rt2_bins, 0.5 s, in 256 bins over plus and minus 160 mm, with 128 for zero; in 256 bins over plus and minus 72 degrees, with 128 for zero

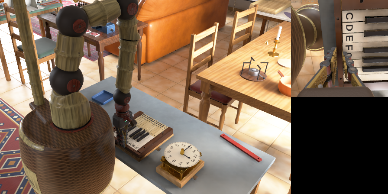R 289 -3 59, 1 1 -100, 99 14 1, 13. Base. Camera -385 -969 1095, 54 64 -54, 77 -64 2

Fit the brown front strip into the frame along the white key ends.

0 129 128 132 128 128 128 254 128 128 128
